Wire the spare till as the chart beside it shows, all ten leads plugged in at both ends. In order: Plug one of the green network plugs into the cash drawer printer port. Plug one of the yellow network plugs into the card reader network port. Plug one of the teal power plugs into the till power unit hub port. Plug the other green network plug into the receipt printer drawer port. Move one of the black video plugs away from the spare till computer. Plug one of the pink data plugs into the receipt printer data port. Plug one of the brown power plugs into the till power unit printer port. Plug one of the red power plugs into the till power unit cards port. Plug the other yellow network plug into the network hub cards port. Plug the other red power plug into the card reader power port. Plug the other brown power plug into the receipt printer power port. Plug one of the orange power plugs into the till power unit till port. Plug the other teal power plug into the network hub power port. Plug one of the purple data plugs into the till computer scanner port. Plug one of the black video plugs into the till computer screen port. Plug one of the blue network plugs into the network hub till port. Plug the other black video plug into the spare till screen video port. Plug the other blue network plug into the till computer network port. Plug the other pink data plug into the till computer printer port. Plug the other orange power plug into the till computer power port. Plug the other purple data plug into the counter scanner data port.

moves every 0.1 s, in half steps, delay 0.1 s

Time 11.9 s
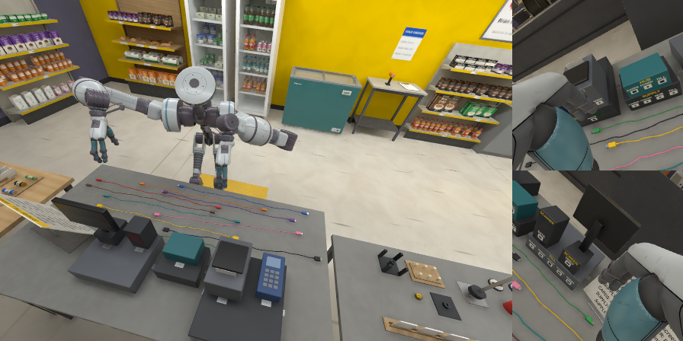C542 R327665452500600499506499400119t521486652i530630654m506630655e251634565 L473670426500600500495500600119t522514652i530370654m506370654e562666505

hold
L509500509501500503500t500497501i500503501m500504500
L525500522501502507500t500493501i500507501m500507500
L547498541500504513500t500490501i500510501m500510500
L564496556500506520500t500489500i500510500m500511500
L578498569503506523500t499490500i500510500m500511500
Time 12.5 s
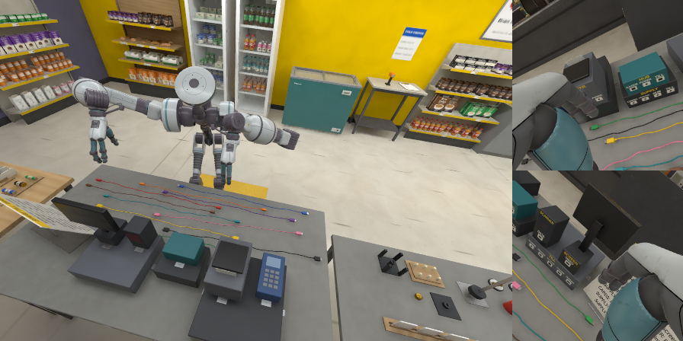C542 R327665452500600499506499400119t521486652i530630654m506630655e251634565 L479670432494600500496500600105t522505653i530380655m506379654e567668511

L585498574504506526500t499490500i500510500m500511500e570520631
L586498577504506526500t500490500i500510500m500511500e566514645
L588498578503506528500t500489500i500510500m500511500e558512657
L588496578503508528500t500489500i500511500m500511500e547506660
L589498579503508528500t500489500i500511500m500511500
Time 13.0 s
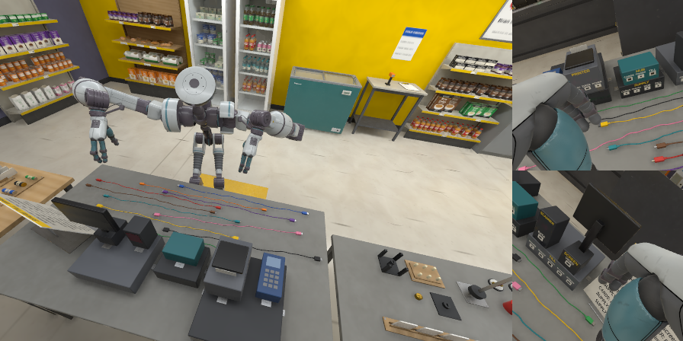C542 R327665452500600499506499400119t521486652i530630654m506630655e251635565 L499669450472596502502498600072t521489653i530396655m506396654e583673544

L588498578505508528500t500490500i500511500m500511500
L588498578505506528500t500491500i500511500m500511500
L588500578503506528500t500491500i500511500m500510500
L588500578503506528500t500491500i500506500
L588498578503508528500t500490500i500506500m500505500e485486628
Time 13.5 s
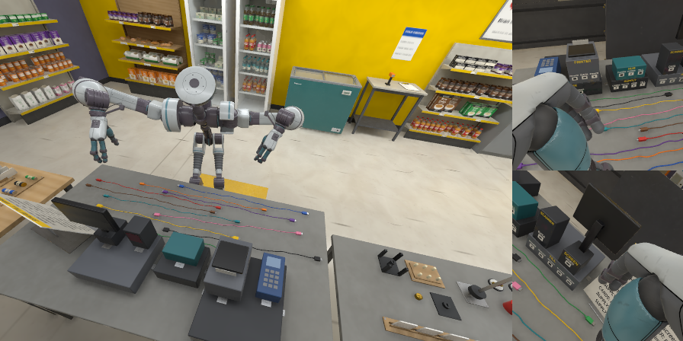C542 R327665452500600499506499400119t521486652i530630654m506630655e251635565 L520669470452587506509498600039t521474653i530414655m506413655e589670585

L588500576503508528500t500501500i500503500m500501500e481494608
L588500576503508528500t501491498i500511498m500505499e478494600
L588500576505508527500t500499500i500502500m500502500e479496585
L583500573504508524500t500497500i500502500m500501500
L576500566503506523500t501486497i500507498m500505499
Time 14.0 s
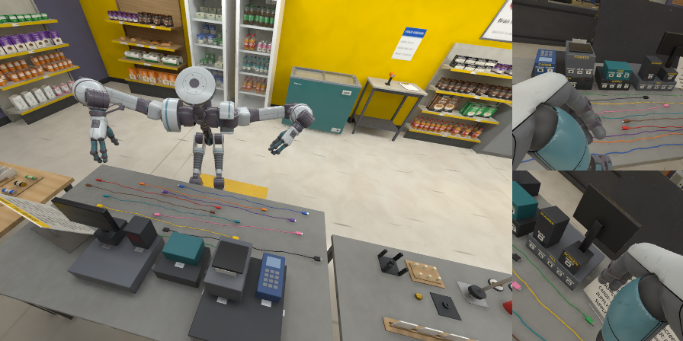C542 R327665452500600499506499400119t521486652i530630654m506630655e251635565 L541668489433574511516499599025t522466653i530422654m506419654e584667614

L562502553502506519500t500499500i500498500m500501500
L545502541504506515500
L529502524m500497501
L513500510503502503500
Lm500499500
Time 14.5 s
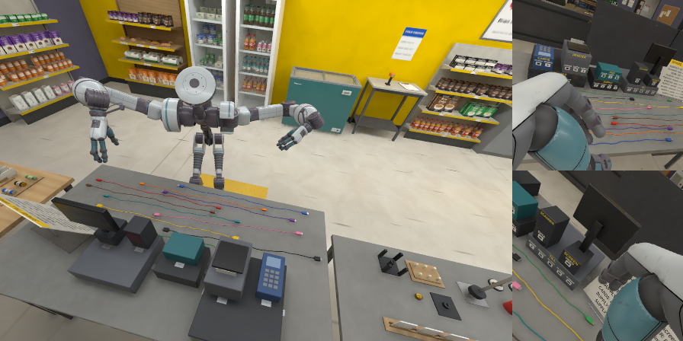C542 R327665452500600499506499400119t521486652i530630654m506630655e251634565 L553668500425565515519500598025t521464653i530419655m506419654e581668623

hold
L500500500500500500500
L500500500
hold
B500502500
B500504499
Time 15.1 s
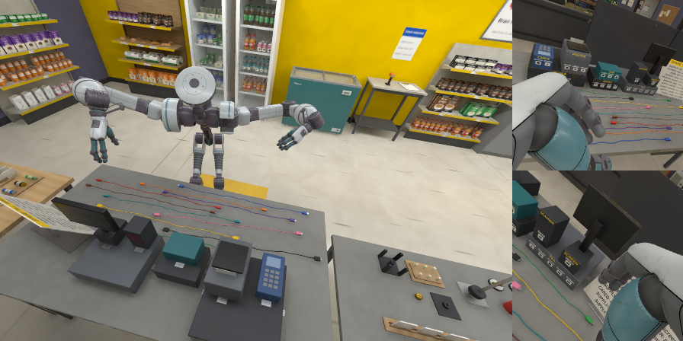C542 R327665452500600499506499400119t521486652i530630654m506630655e252634565 L553668500425564515520500598025t521465653i530419655m506419654e581668623

B501505499
B501506499
B501508499
B501509499
B501511499
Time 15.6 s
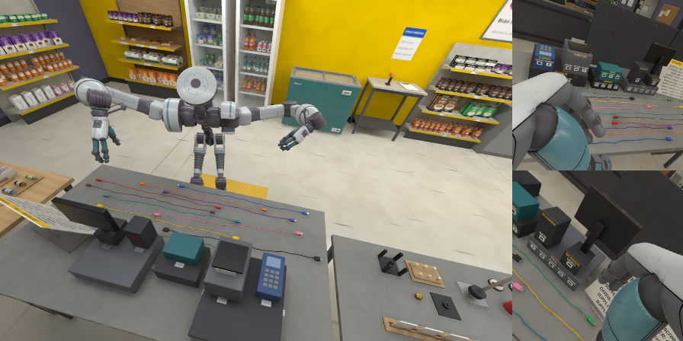C542 R329665452500600499506499400119t521486652i530630654m506630655e254634565 L555668500425564515520500598025t521465653i530419655m506419654e584668623

B501512499
B501513498
B502514498
B502516498
B502518497
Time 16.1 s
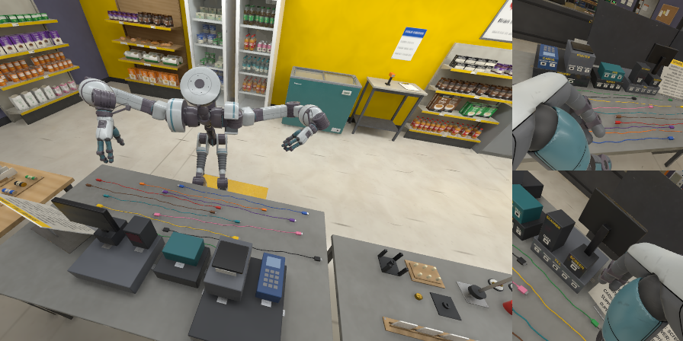C542 R335665453500600499505499400119t521486652i530630654m506630655e260634566 L561668499425564516520500598025t521465653i530419655m506419654e590668622

B502519497
B502520497
B503521498
B503522497
B503524497
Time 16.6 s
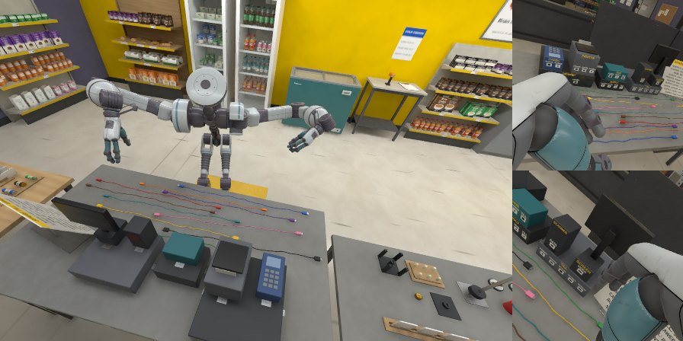C542 R343665453500600499504499400119t521486652i530630654m506630655e269634567 L570668497425564516521500598025t521465653i530419655m506419654e600668619

B502525496
B503526496
B503527496
B503528496
B503529496
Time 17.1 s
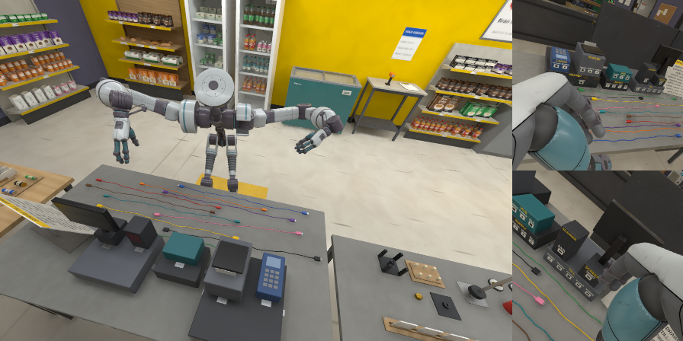C542 R354665453500600499503499400119t521486652i530630654m506630655e282634568 L581667494425564517523500597025t521465653i530419655m506419654e613668616

B504530496
B504532496
B504533496
B504534495
B504534495
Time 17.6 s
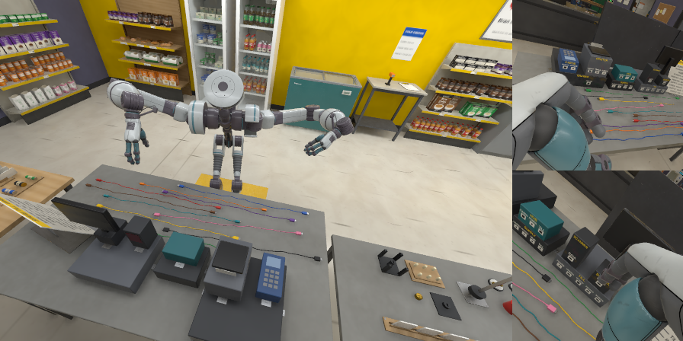C542 R367665453500600499501499400119t521486652i530630654m506630655e297634569 L595668491426564519524500597025t521465653i530419655m506419654e629668612

B504535495
B504536495
B504537495
B504538495
B504539495
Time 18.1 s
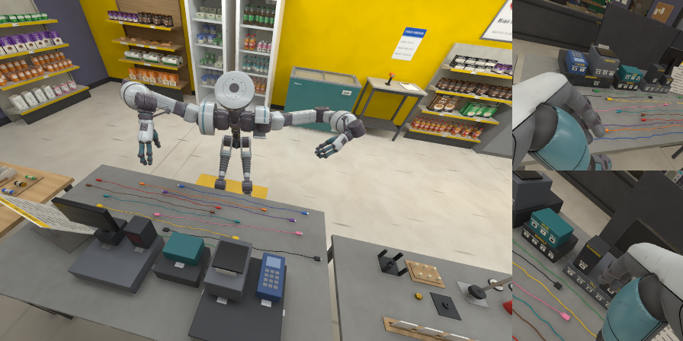C542 R383665453500600499500499400119t521486652i530630654m506630655e314634570 L611667487426564520526500597025t521465653i530419655m506419654e647668608

B505539495
B505540495
B505540494
B504541494
B505541494
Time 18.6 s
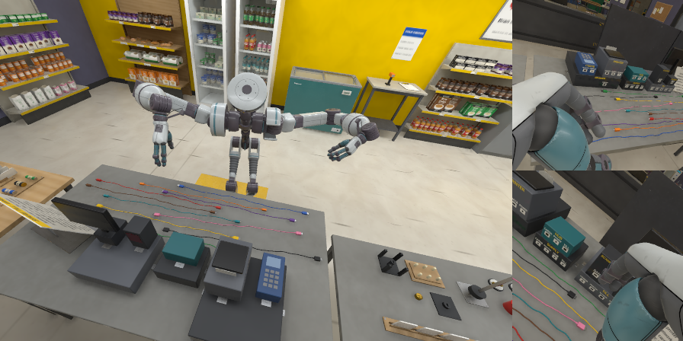C542 R402665452500600499497499400119t521486652i530630654m506630655e338634571 L631668481426564521528500596025t521465653i530419655m506419654e671668601

B505542495
B505543494
B505543494
B505543494
B505544494
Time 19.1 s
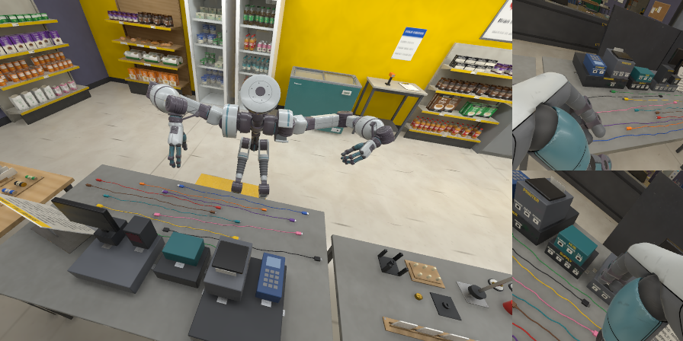C542 R419665451500600499496499400119t521486652i530630654m506630655e355634571 L648668476427564523529500596025t521465653i530419655m506419654e689668595

B505544494
B505544494
B505544494
B505545494
B505545494
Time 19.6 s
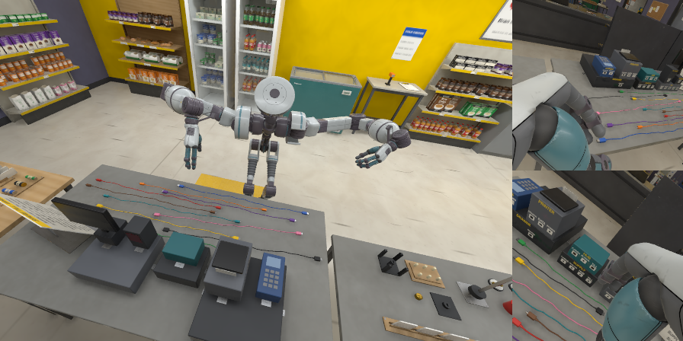C542 R438665450500600499494499400119t521486652i530630654m506630655e376634571 L668668470427564524531500595025t521465653i530419655m506419654e711668588

B505545494
B505544494
B505544494
B505544494
B506545494
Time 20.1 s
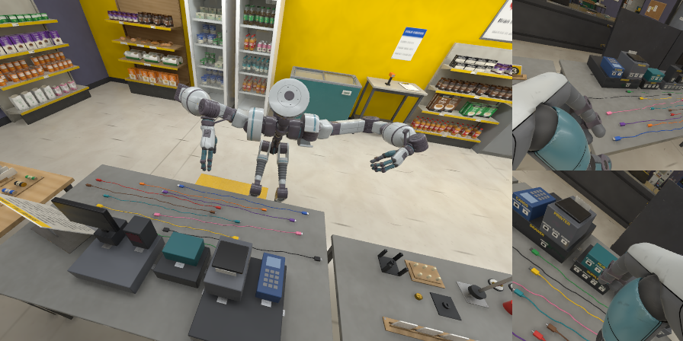C542 R459665448500600499491499400119t521486652i530630654m506630655e403634570 L690668462428564526534500594025t521465653i530419655m506419654e737668579

B506545494
B505544494
B505544494
B505543494
B505543494
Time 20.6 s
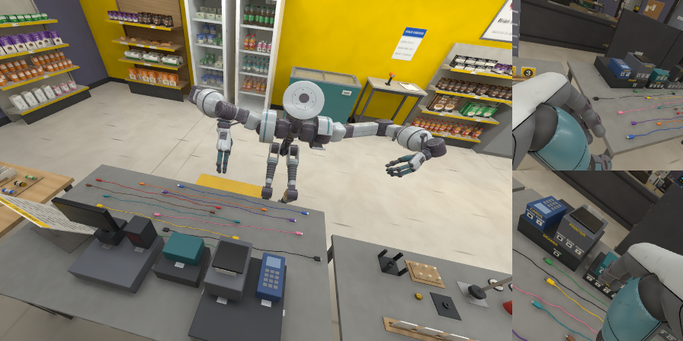C542 R477665445500600499489499401119t521486652i530630654m506630655e420634569 L707668456428564527536500593025t521465653i530419655m506419654e755668572

B505542494
B505542494
B505542494
B505542494
B504541494
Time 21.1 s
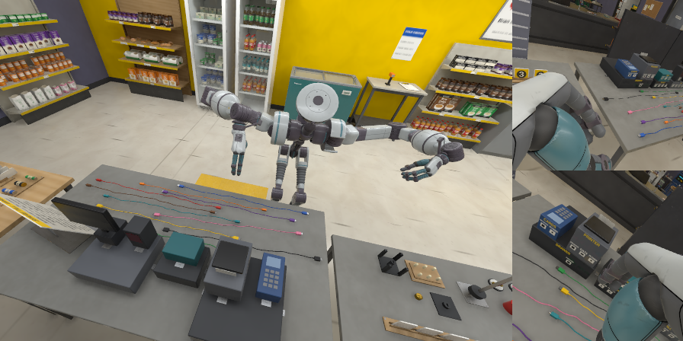C542 R497665443500600499487499401119t521486652i530630654m506630655e445634567 L727668448429564529538500593025t521465653i530419655m506419654e780668562

B504540495
B504539495
B505538495
B505538494
B505537495
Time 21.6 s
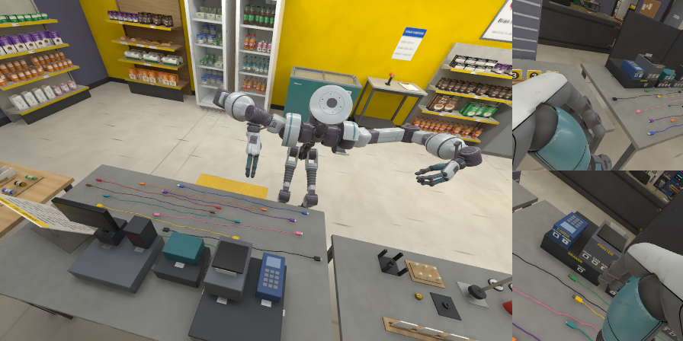C542 R514665440500600499485499401119t521486652i530630654m506630655e465634565 L745668441430564530539500592025t521465653i530419655m506419654e799668554

B504536495
B504535495
B504535495
B504534496
B503533496
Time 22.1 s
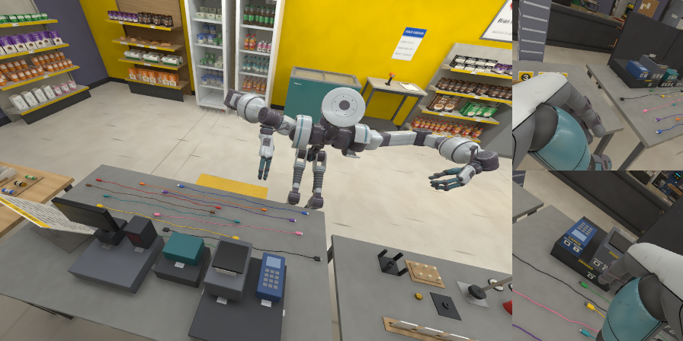C542 R527665438500600499483499401119t521486652i530630654m506630655e479634564 L758667434430564531541500591025t521465653i530419655m506419654e813668548

B503532496
B503531495
B504529496
B504528496
B503527496
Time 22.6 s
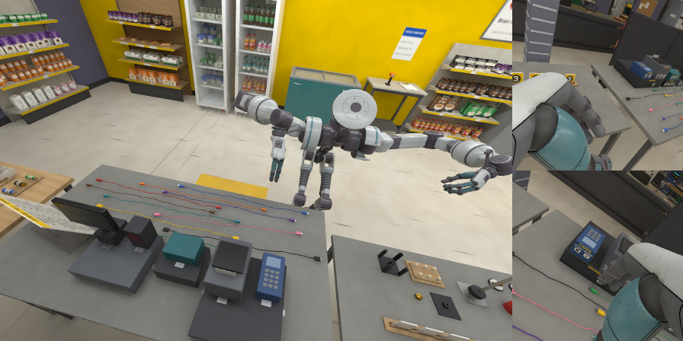C542 R541665435500600499482499402119t521486652i530630654m506630655e494634562 L772668428431564533542500591025t521465653i530419655m506419654e828668541

B503526496
B503525497
B503524497
B502523497
B502522497
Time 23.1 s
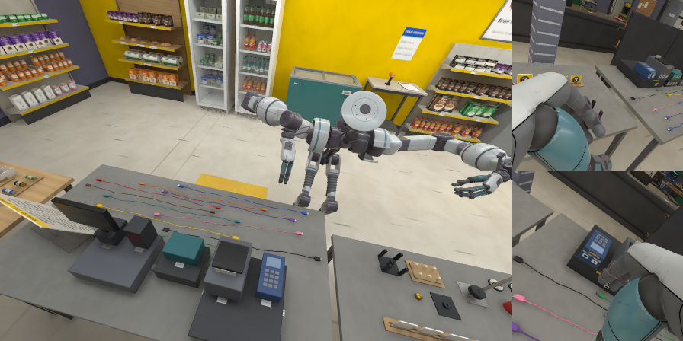C542 R552665432500600499481499402119t521486652i530630654m506630655e507634560 L783668423431564533543500590025t521465653i530419655m506419654e841668535

B502520497
B502519497
B502517498
B502516498
B502515498
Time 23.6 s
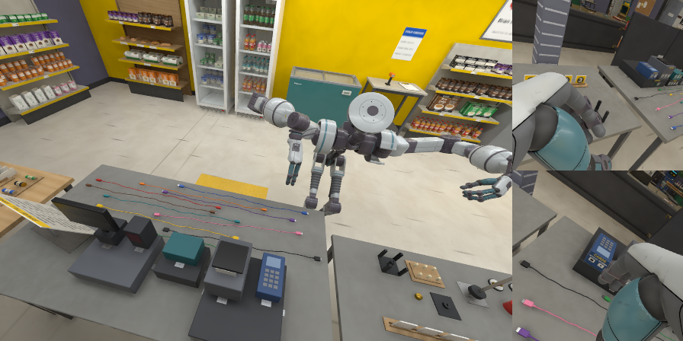C542 R561665431500600499480499402119t521486652i530630654m506630655e516634559 L791668419431564534544500590025t521465653i530419655m506419654e850668530

B502514498
B501512498
B501511499
B501509499
B501508499
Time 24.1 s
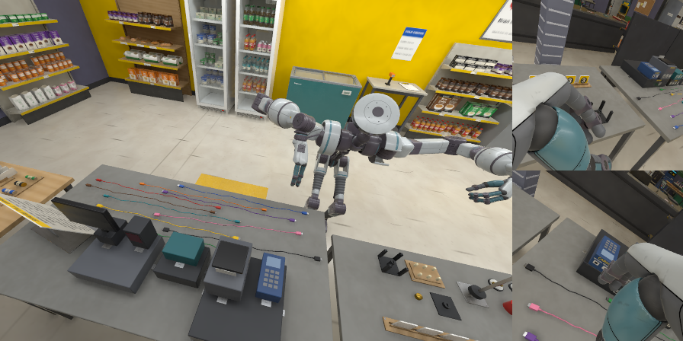C542 R566665429500600500479499402119t521486652i530630654m506630655e523634558 L797668416432564535545500589025t521465653i530419655m506419654e856668527

B501506499
B501505499
B500504499
hold
hold
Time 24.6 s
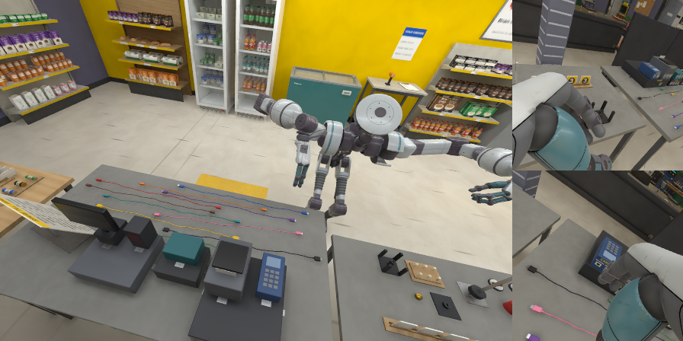C542 R569665429500600500479499402119t521486652i530630654m506630655e526634557 L799668415432564535545500589025t521465653i530419655m506419654e859668526

hold
hold
hold
hold
hold
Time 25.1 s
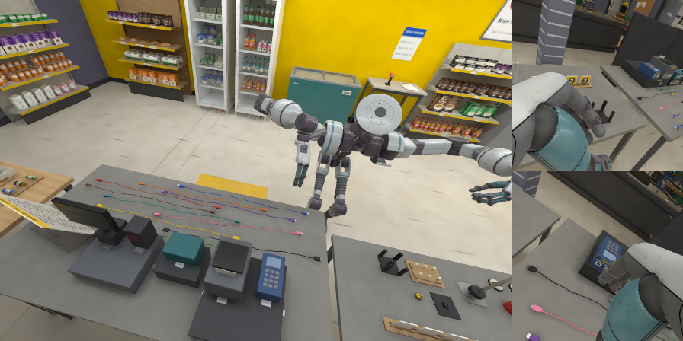C542 R569665429500600499479499402119t521486652i530630654m506630655e526634558 L799668415432564535545500589025t521465653i530419655m506419654e859668526

hold
hold
Ri499500500m500498500
Ri497500500m500476498
Ri494500500m501446482
Ri493500499m502434454
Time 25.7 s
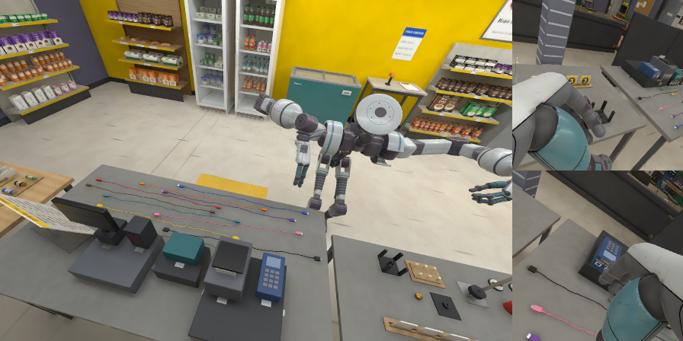C542 R569665429500600499479499402109t521486652i527630653m506602651e526634558 L799668415432564535545500589025t521465653i530419655m506419654e859668526

Rm502453449
Rm502480464
hold
Rm500498492
Rm500499494
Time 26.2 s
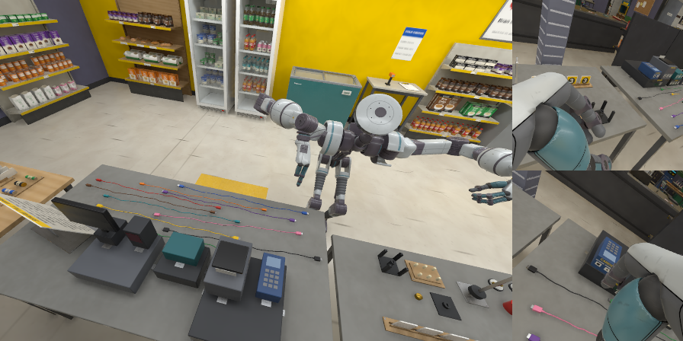C542 R569665429500600499479499402083t521486652i522625654m508555598e526634558 L799668415432564535545500589025t521465653i530419655m506419654e859668526

Lt500502501i500496501m500501499
Lt499513503i498484503m500511493
Lt499530502i495467502m501523471
Lt501537500i494461498m502523453
Lt501535496i494469495m502514453
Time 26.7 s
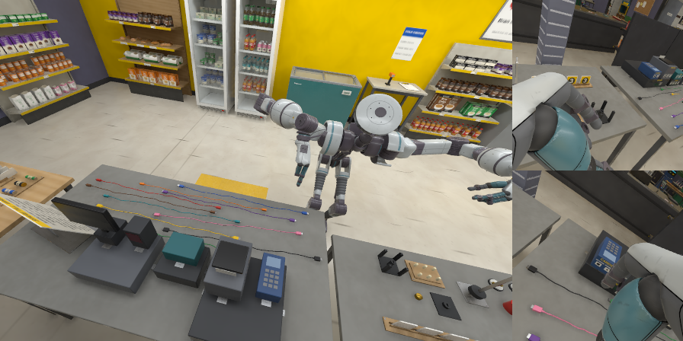C542 R569665429500600499479499402083t521486652i522625654m508554593e526634558 L799668415432564535545500589049t520485656i527394658m507438634e859668526

Lm501502474
Lm501502490
Lt500504499m500500494
hold
Lm500500497
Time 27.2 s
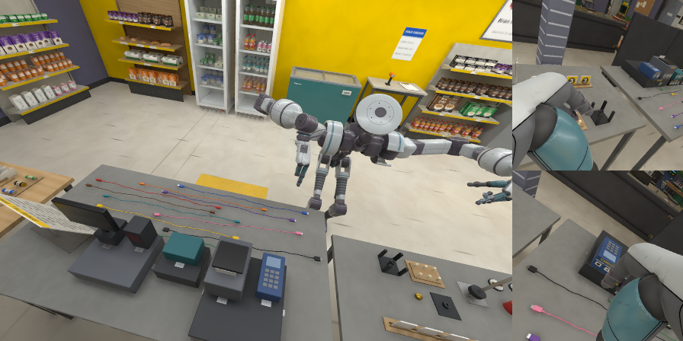C542 R569665429500600499479499402083t521486652i522625654m508554593e526634558 L799668415432564535545500589085t521514652i522371653m508446595e859668526

R495502497498502499500
R483504494497508497500
R469506490494514493500e497514507
R458508485493520492500e496518509
R447512482491524491500e493526510
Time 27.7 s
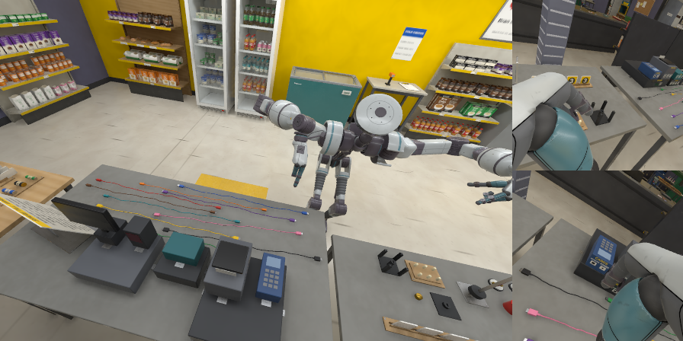C542 R565666427503600497472498404083t521486652i522625654m508554593e525636558 L799668415432564535545500589085t521514652i522371653m508446593e859668526

R436518477488528488500e491536509
R425522472484534486500e490540513
R417530471483538484500e489546510
R412534471483540484500e488552508
R408540466482542483500e488556503
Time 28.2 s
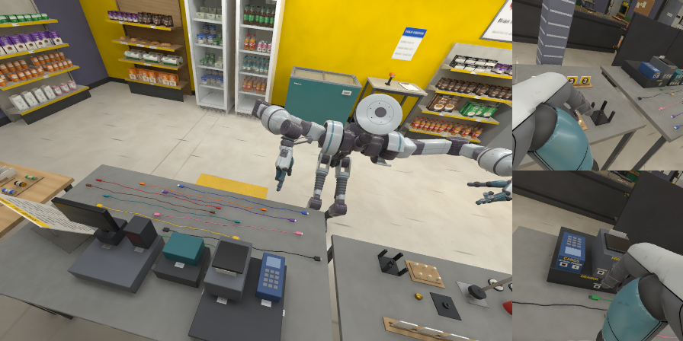C542 R547671421513598483446492416083t521486652i522625654m508554593e523645561 L799667415432564535545500589085t521514652i522371653m508446593e859668526

R408548465482542483500
R407554462482542483500e487562494
R413560460480542482500e488564492
R416564457479542484500e490560484
R423566456481538485500e490556482
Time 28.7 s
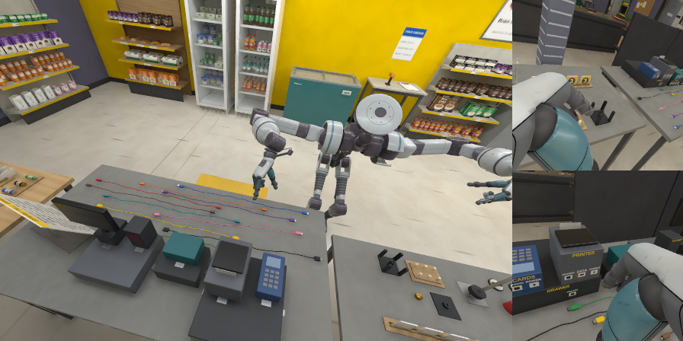C542 R524684411519590461419493442083t521486652i522625654m508554593e520661560 L799668415432564535545500589085t521514652i522371653m508446593e859668526

R435568455480536486500e490554473
R444566454482534487500
R454564452481530489500
R460560453483526490500e495544467 Le498500499
R468556455484522492500e496538465
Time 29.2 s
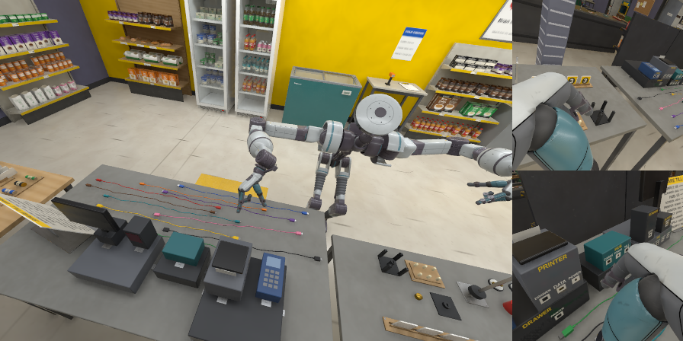C542 R509699399517580442405497468083t521486652i522625654m508554593e518674553 L799668415432564535545500589085t521514652i522371653m508446593e859668526

R474546455484522492500e497534463
R482548457485518493500e498530462
R488536464488514497500e498518471
R494528471490510498500
R495520478492508498500
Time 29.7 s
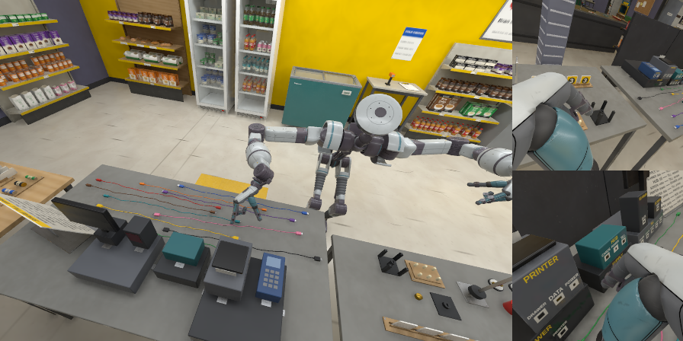C542 R503710387512571431401500483083t521486652i522625654m508554593e517683544 L799668415432564535545500589085t521514652i522371653m508446593e859668526

R498516486
R498508490497502501500
R500502496498502499500
hold
hold
